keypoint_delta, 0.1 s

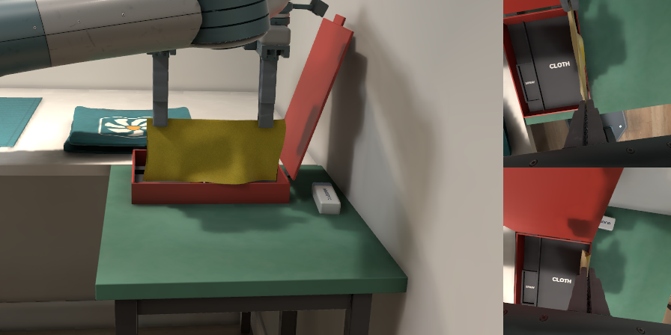R 37 301 1250, 0 100 0, 13 0 -99, 3. L -142 301 1225, 0 100 0, 13 0 -99, 3. Base. Camera 1255, 1 30 95, 100 -4 0

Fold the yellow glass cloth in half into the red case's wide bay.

R496542528502501499503499490 L497542529502500487501501496 B500500500
